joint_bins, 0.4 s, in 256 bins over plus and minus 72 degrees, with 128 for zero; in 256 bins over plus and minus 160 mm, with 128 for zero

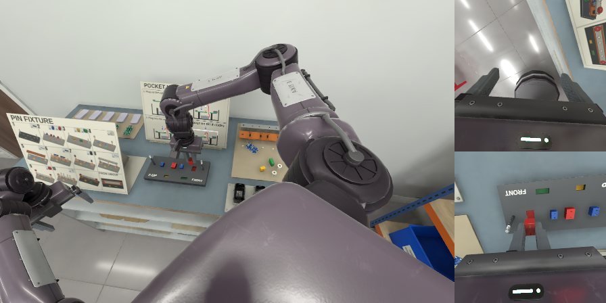R joints 92 51 -111 94 -71 0 9, 489 -280 95, -1 0 -100, 84 55 -1, 17. L joints 39 -8 2 62 -32 -104 35, 622 129 106, 0 0 -100, 0 -100 0, 110. Torso joints 778. Base. Head -49 52. Camera 107 -58 682, 40 -47 -79, -76 -65 0

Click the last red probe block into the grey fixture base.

121 125 127 123 134 125 126 0 128 128 128 128 128 128 128 255 128 128 128 128 128 128
